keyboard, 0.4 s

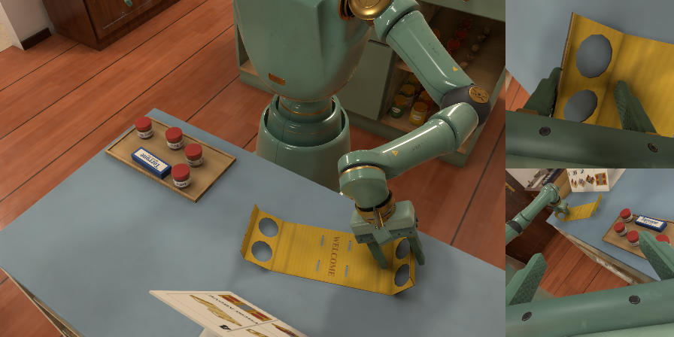R -270 474 1029, 39 34 -85, -89 36 -27, 110. L 256 756 439, 43 84 -33, -85 50 18, 61. Base. Camera 1568, -3 74 67, 100 4 0

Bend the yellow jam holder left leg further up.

L> a10 r2 w3 k3 l15 x7
